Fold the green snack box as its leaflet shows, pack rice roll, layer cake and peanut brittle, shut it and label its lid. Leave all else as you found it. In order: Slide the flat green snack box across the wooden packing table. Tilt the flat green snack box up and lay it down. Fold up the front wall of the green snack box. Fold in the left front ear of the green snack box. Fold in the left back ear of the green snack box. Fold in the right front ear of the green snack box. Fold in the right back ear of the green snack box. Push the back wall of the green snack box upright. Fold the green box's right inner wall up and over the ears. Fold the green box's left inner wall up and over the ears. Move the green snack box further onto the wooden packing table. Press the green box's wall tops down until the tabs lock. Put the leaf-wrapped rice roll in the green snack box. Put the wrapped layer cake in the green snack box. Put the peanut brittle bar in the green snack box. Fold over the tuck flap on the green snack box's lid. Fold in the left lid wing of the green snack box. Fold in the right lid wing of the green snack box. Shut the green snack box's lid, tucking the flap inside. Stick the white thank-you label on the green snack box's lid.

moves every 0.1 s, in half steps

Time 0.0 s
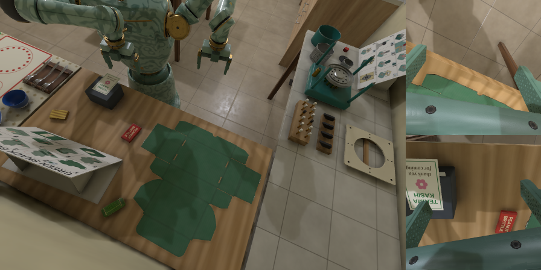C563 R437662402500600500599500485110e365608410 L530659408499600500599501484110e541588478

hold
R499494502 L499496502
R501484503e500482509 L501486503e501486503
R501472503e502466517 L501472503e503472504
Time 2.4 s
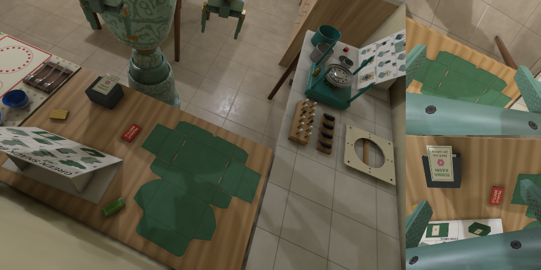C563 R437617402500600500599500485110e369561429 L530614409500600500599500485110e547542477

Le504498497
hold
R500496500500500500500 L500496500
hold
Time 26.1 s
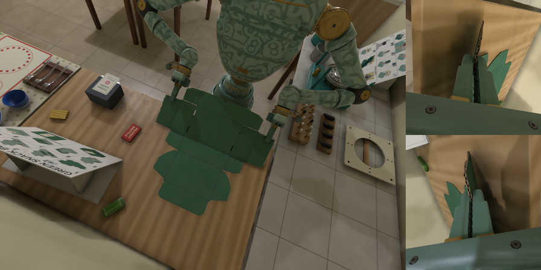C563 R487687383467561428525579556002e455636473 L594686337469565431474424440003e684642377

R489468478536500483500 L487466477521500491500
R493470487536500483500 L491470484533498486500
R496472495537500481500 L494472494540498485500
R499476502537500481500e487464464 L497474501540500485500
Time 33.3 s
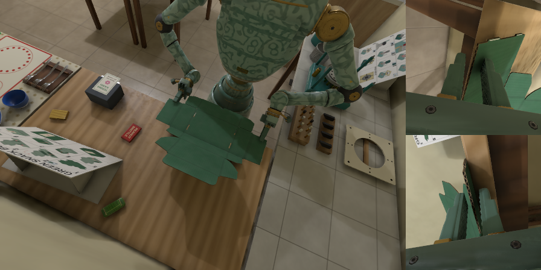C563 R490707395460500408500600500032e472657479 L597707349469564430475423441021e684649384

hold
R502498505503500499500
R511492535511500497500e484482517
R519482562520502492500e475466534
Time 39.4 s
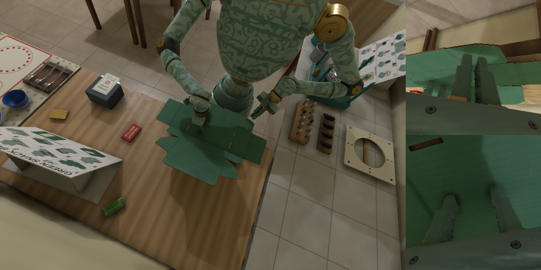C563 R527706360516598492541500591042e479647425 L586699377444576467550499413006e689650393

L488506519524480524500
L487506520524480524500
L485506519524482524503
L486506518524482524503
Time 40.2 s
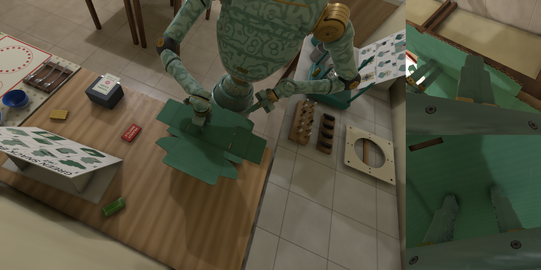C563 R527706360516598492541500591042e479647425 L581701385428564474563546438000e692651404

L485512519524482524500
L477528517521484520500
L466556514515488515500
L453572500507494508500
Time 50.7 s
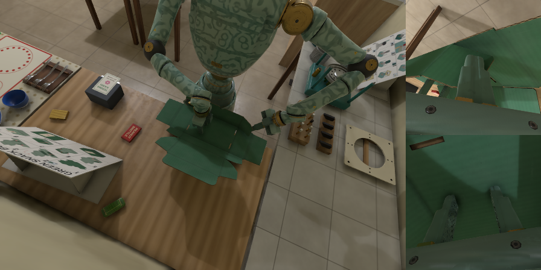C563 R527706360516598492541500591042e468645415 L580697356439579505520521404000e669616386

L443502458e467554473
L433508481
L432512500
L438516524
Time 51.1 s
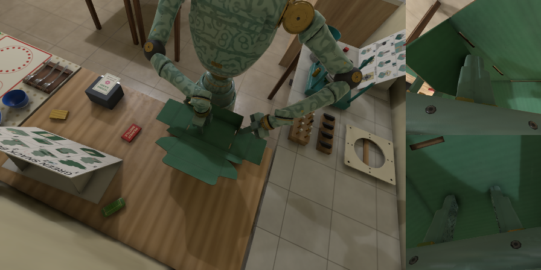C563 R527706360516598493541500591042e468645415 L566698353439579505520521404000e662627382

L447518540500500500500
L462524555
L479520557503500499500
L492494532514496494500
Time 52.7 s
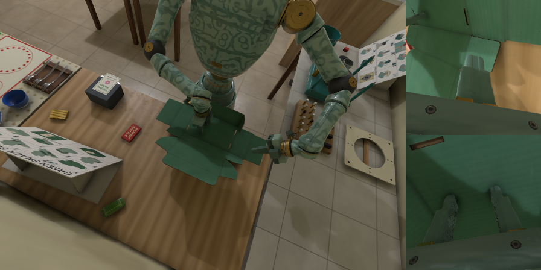C563 R527706360516598492541500591042e468645416 L576686322433571519547561436000e653628372

L501550408514474507500
L478562414514474507500
L460564427515476506500
L437548474512484504500
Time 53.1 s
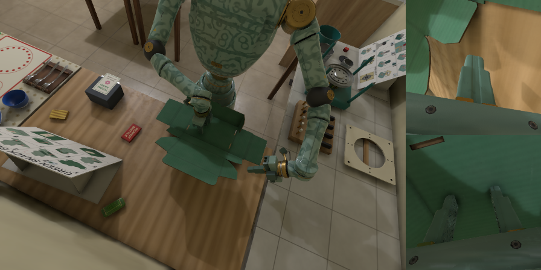C563 R527706360516598493541500591042e468645416 L569697306426565516552571453000e634638364

L427526518505492503500
L456504549501498503500
L496488563501500503500e569492532
L509480568
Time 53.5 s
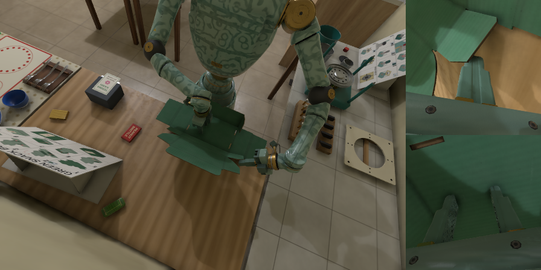C563 R527706360516598493541500591042e468645416 L563697316424563515552573455000e638639367

L502476564500500496500
L485472553495498484500
L471474546491496475500
L457482538488494471500
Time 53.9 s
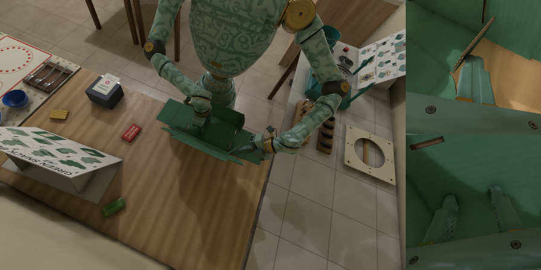C563 R527706360516598492541500591042e468645416 L560691328433573509562563453000e648633371

L450494535488492471500
L447512531489492474500
L448528527492494477500
L451542515494496486500
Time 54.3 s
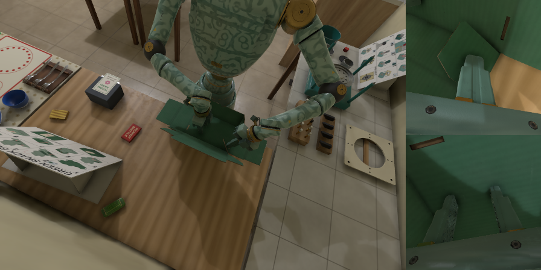C563 R527706360516598492541500591042e468645416 L549694334447585499574547452000e644632367

L459550505
L477536501
hold
hold
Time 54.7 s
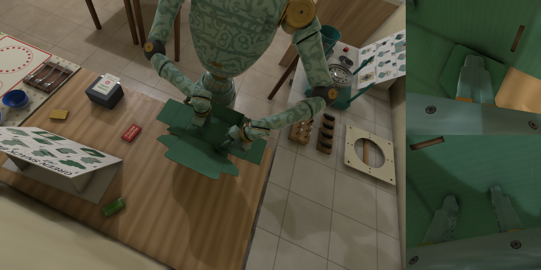C563 R527706360516598492541500591042e468645416 L544700334447585499575545452000e638637366

hold
L499502497
L503492506495504504500
L513470523486512513500
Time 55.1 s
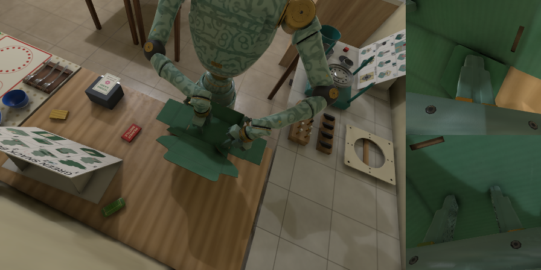C563 R527706360516598493541500591042e468645416 L545698336445584497573546449000e639637366

L521452538481518515510
L520446547482526509506
L517444550485530499508
L516446551488532489500
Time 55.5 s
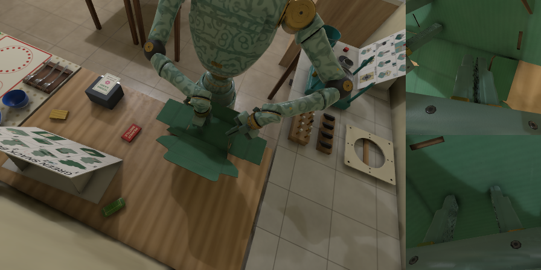C563 R527706360516598492541500591042e468645416 L550686346442581497560541431006e650630371

L515452549490534485512
L513462543492536485500
L512474538493536487512
L510486532495536488500
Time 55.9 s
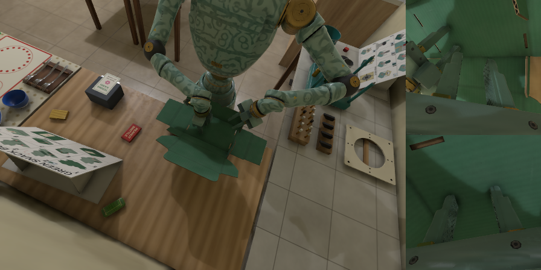C563 R527706360516598492541500591042e468645416 L553679355450587505543529415028e652625370

L507494529495538488513
L507496526494538490500
L507500526496538491514
L507502526496538491500
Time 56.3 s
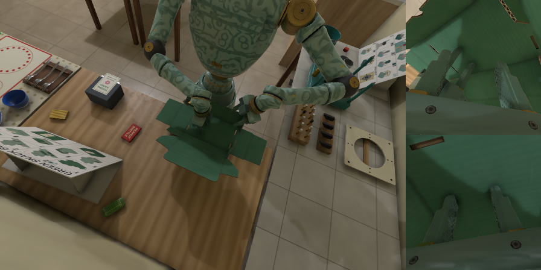C563 R527706360516598492541500591042e468645416 L555679361459590513519523405055e650624368

L508504524496536491513
L508502523494536490500
L508502523494536490514
L508504523496538491500
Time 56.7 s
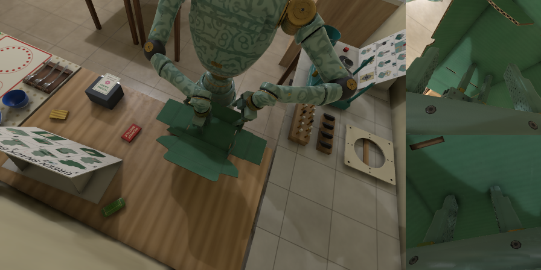C563 R527706360516598492541500591042e468645416 L557679366470594518494517402082e647625365

L508504523496538491514
L508504523494536490500
L508508523494536490514
L508518520496536491500
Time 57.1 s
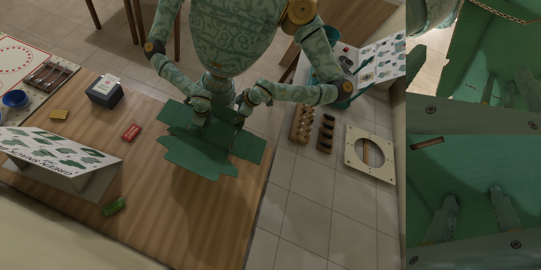C563 R527706360516598492541500591042e468645416 L559681371482596520468514406110e643625363

L507542517497530494500
L505578507497516496500
L499590493
L489570469
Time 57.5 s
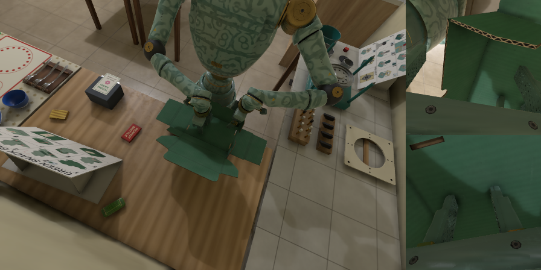C563 R527706360516598493541500591042e468645416 L559696372486597521458514410110e640632364

L478542448
L471518435
L474512439
L486520466
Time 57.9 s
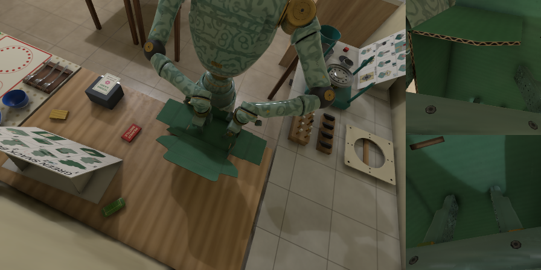C563 R527706359516598492541500591042e468645416 L554700360487597522458514410110e633635362

L497524489
L503526499
R494504506500500500497 L502520501
R487468511499504497500 L500512500
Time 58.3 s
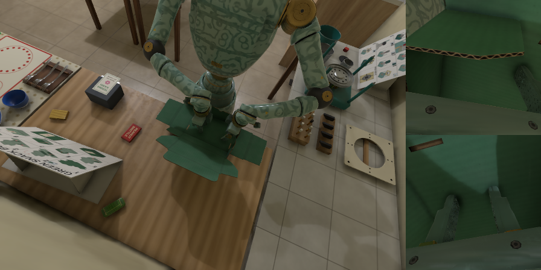C563 R526705360516598493542500591039e468645416 L554703360485597520459512410109e633637363

R471446521497512492490 L500510500501500498500
R445456539493520487500
R424482557493526483489
R417492563492526480500
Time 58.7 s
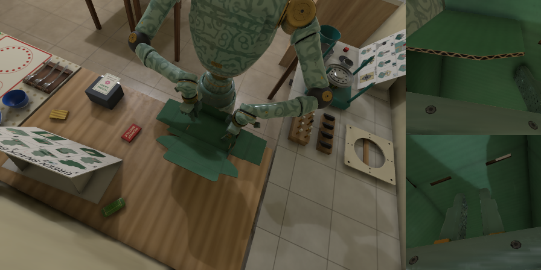C563 R514698370524596484555500583018e451645426 L554704360486597519459511410109e633637363

R417492563492526480491
R418492561493528483500
R425494565494528481493
R444496572492528480500
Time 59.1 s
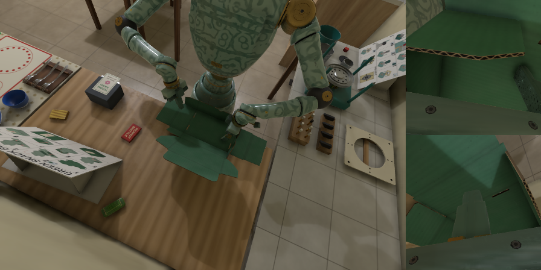C563 R498696383532591473571496570000e434645449 L554704360486597518459511410109e633637363

R470500579493528478500
R501504584494528477500
R528508580494528477500
R550508565496526478500
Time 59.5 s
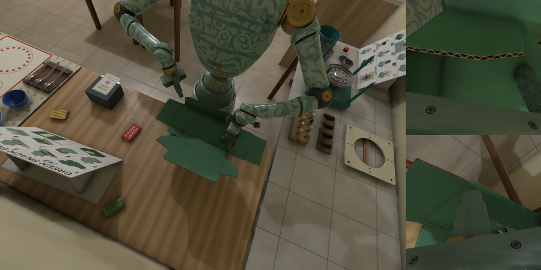C563 R500697401540583461583486554000e428645472 L554704360486597518459511410110e633637363

R560506527497520480500
R557504482498512487500
R536504449499506493500
R503502438
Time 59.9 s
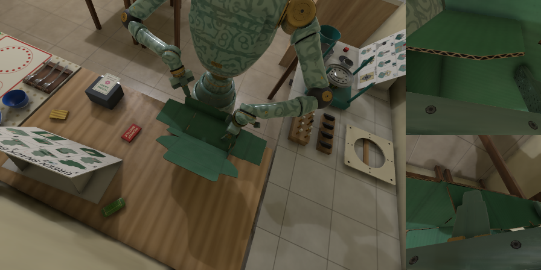C563 R509698396543579457586479547000e434652472 L554704360486597518459511410110e633637363

R486500436
R490500434
R508500434
R526504439 L503508504
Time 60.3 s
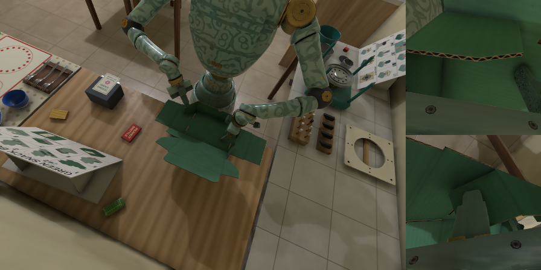C563 R509698382543579457585479548000e436653462 L553704360485597518459511410110e633637363

R542508450
R555512464
R562516481
R564520500
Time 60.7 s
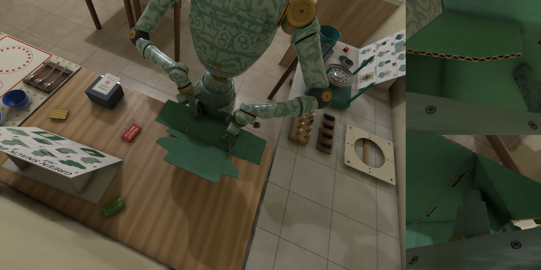C563 R520701375543579457585479548000e446658452 L553704360485597518459511410110e633637363

R553518512
R528510508
R509504505
hold
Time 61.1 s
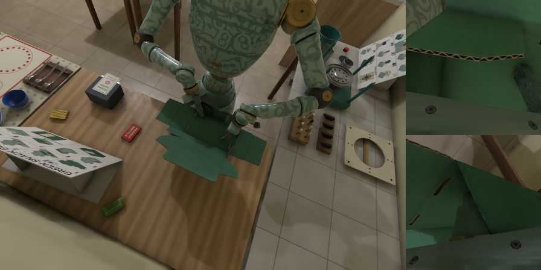C563 R526703377543579457585479548000e450662451 L554704360485597518458511410110e633637364

hold
R497482501513504493500
R491462500527508487500
R488450496532510483500
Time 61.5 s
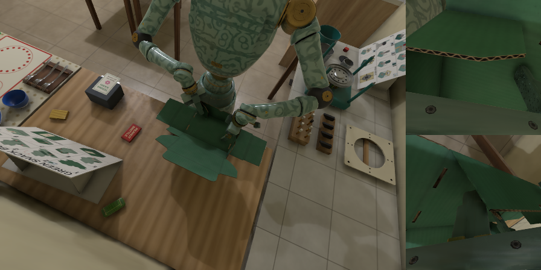C563 R525698377547581465586469541000e449660449 L554704360485597518458511410110e633637363

R484450496532510483500
R461442488525514484500
R438440481515516485500
R416446474507518486500
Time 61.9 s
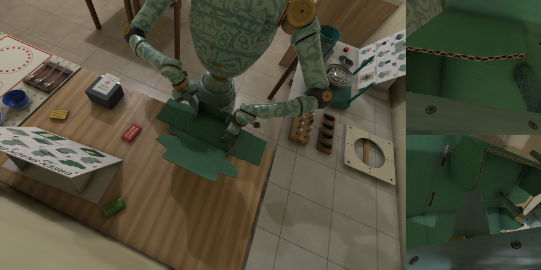C563 R515686374553580472584453526000e442652445 L554704360485597518458511410110e633637363

R408462469505520487500
R404488467503522486500e469486538
R400512467501522485500
R398524466501522485500
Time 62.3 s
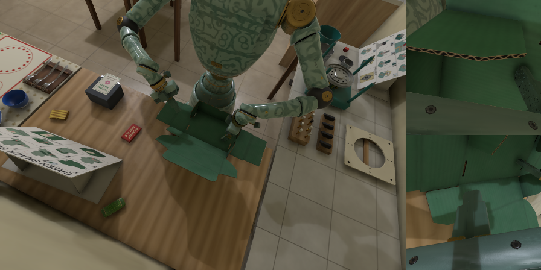C563 R494684367557575465582444512000e435648452 L554704360485597518458511410110e633637363

R402528464501522485500
R417538452503522486500
R432548439504524484500
R454556428504524484500
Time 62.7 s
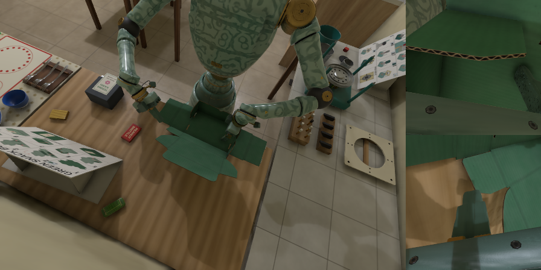C563 R477693356559568457575434497000e436649453 L554704360485597518459511410110e633637363

R477558424506524485500
R525544436504516488500
R564522459499506493500
R568500504497502496500
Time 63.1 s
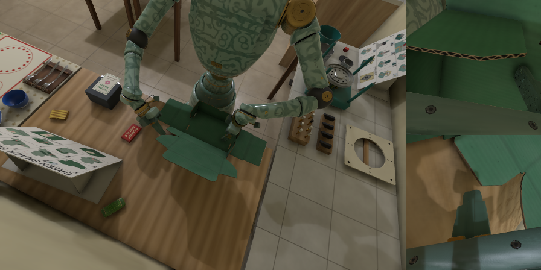C563 R483700345561564453568428490000e445654443 L554704360485597518459511410110e633637363

R555486542497500496500
R544478553
R546474545503500504500
R554470526508502515500
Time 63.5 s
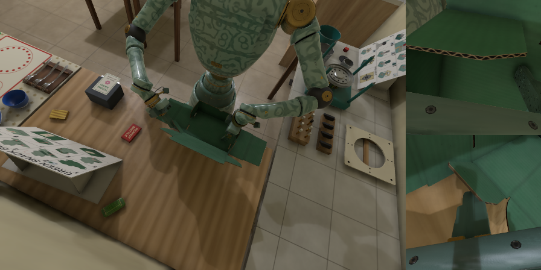C563 R492695355559566453569429488000e442655451 L554704360486597518459511410110e633637363

R558472510512506524500
R564480495515508528500
R562492485514508530500
R559508479512508529500
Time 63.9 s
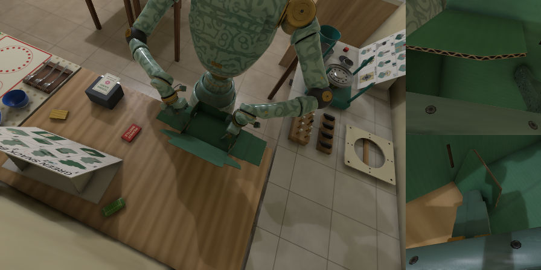C563 R505692354541581457582447478000e444652442 L554704360485597518459511410110e633637363

R553524476510506523500
R544540473507504513500
R533548472
R517534482
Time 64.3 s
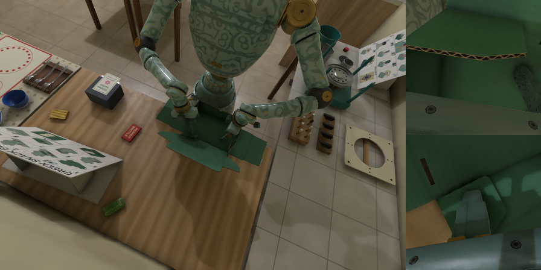C563 R513700348533585460585455473000e455654432 L554704360485597518459511410110e633637363

hold
hold
hold
hold
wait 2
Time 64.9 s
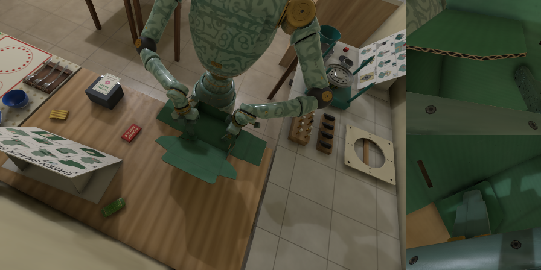C563 R513701348533585459585454473000e456654431 L554704360485597518459511410110e633637363

R499502497
hold
hold
hold
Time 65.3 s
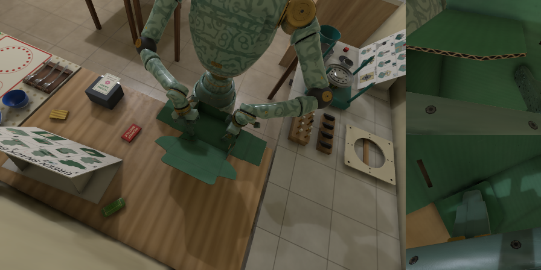C563 R513701348533585460585454473000e456654431 L554704360485597518459511410110e633637363

R491466529492498494500
R483432559484496487500
R465420570486496484500
R452430561493494483500
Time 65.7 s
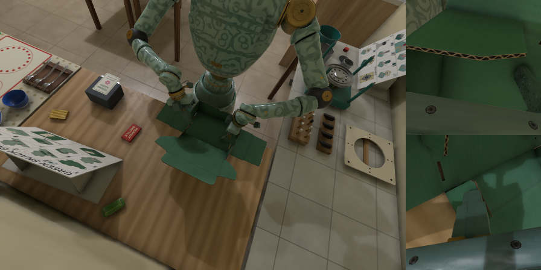C563 R508688359541578453581445480000e446654442 L554704360485597518459511410110e633637363

R434460531498494483500
R424494498498494483500
R427530466493494483500
R439554445491496484500e516518499
